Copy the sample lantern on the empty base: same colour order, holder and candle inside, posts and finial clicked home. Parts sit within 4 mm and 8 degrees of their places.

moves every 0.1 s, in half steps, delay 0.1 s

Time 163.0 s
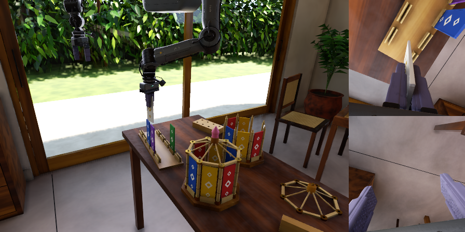C522 R361550591500600500585500447094e356423638 L471601530500600500434500425009e543516513

L598478466500440498500
L598478468500440498500
L598478468500440500500
L598478466500442500500
L598478466500442500500
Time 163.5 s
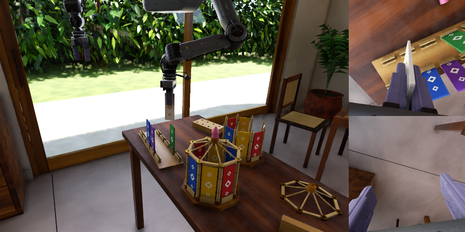C522 R361550591500600500585500447094e356423638 L498595521500600500485500401009e571510515

L596478467500442500500
L596478467500442500500
L596478465500442500500
L596478465500442500500
L596478467500440500500
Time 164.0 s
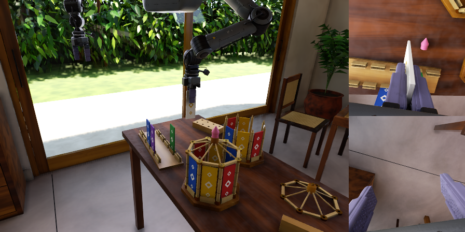C522 R361550591500600500585500447094e356423638 L525588511500600500541500409009e596493516

L596478467500442500500
L594478467500442502500
L596476465500442502500
L594478467500444500500
L577486472500452500500
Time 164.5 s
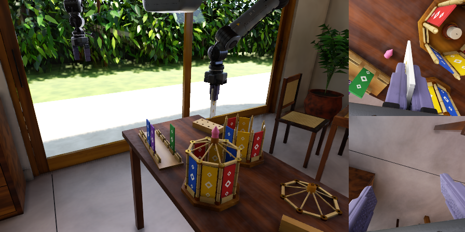C522 R361550591500600500585500447094e356423638 L551582502500600500584500445009e610465512

L559494478500464500500
L531498489500482500500
L510498497
hold
L500500502500500500500
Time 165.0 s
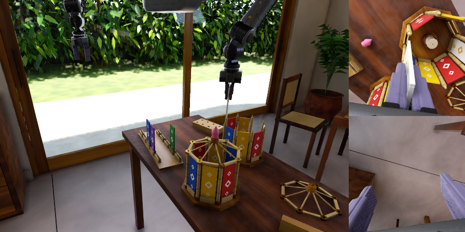C522 R361550591500600500585500447094e356423638 L564580497500600500595500470009e610451508

hold
L500504500
L500524500
L500548502
L500572504
L500588500e493592531
